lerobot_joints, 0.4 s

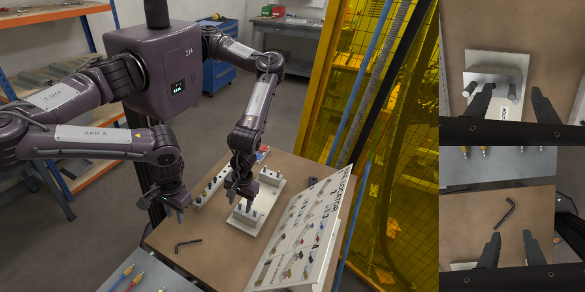R joints 109 77 -130 135 -71 -12 54, 301 -284 158, 0 1 -100, -100 -1 0, 32. L joints 85 -7 -114 76 -66 1 85, 418 -85 82, 0 0 -100, -100 -1 0, 56. Torso joints 869. Base. Camera 658 -590 772, -43 67 -61, 84 54 0
{"right_j1.pos": 109.2, "right_j2.pos": 77.0, "right_j3.pos": -130.2, "right_j4.pos": 135.2, "right_j5.pos": -71.0, "right_j6.pos": -11.8, "right_j7.pos": 53.8, "right_grip.pos": 29, "left_j1.pos": 84.9, "left_j2.pos": -6.5, "left_j3.pos": -114.5, "left_j4.pos": 76.0, "left_j5.pos": -65.5, "left_j6.pos": 0.6, "left_j7.pos": 84.7, "left_grip.pos": 51, "t1.pos": 868.8, "forward.pos": 0.0, "left.pos": 0.0, "turn_left.pos": 0.0}

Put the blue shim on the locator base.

{"right_j1.pos": 109.2, "right_j2.pos": 77.0, "right_j3.pos": -130.2, "right_j4.pos": 135.3, "right_j5.pos": -71.0, "right_j6.pos": -11.8, "right_j7.pos": 53.9, "right_grip.pos": 29, "left_j1.pos": 86.9, "left_j2.pos": -5.1, "left_j3.pos": -112.4, "left_j4.pos": 78.9, "left_j5.pos": -67.6, "left_j6.pos": 1.0, "left_j7.pos": 86.2, "left_grip.pos": 51, "t1.pos": 868.8, "forward.pos": -0.1, "left.pos": -0.2, "turn_left.pos": 0.0}
